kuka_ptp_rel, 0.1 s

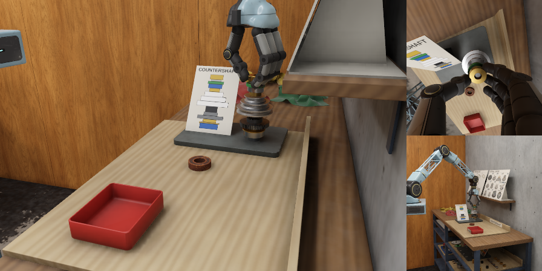R joints -47 45 -17 86 16 50 40, 682 444 193, 2 1 -100, 96 -27 2, 25, tips 0 -18 171, 30 26 177, 0 31 180, -30 34 178. Torso joints 648. Camera 959 -362 373, -42 83 -37, 90 45 -2

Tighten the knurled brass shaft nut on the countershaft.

PTP_REL {A1 -0.12, A2 -0.68, A3 0.38, A4 1.38, A5 -0.72, A6 -1.96, A7 -1.93}
GRIP(10.5)
